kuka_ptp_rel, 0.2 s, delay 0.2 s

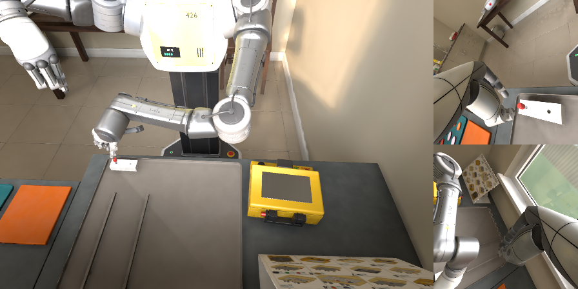R joints 82 91 -46 138 104 -68 33, 485 -226 465, -1 0 -100, 77 64 -1, 0, tips 17 41 134, 20 53 135, 6 48 74, -11 45 66. L joints 73 7 -79 100 85 -53 -46, 387 -262 100, 14 -17 -98, 78 62 0, 14, tips 15 -29 134, 16 -72 136, 7 -47 80, -11 -43 71. Torso joints 723. Base. Camera 949 150 836, -64 -3 -77, -4 100 0

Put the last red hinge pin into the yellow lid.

R: GRIP(0.5)
L: PTP_REL {A1 -0.24, A2 -0.09, A3 -0.22, A4 -0.14, A5 -0.21, A6 0.15, A7 -0.11}
L: GRIP(14.2)
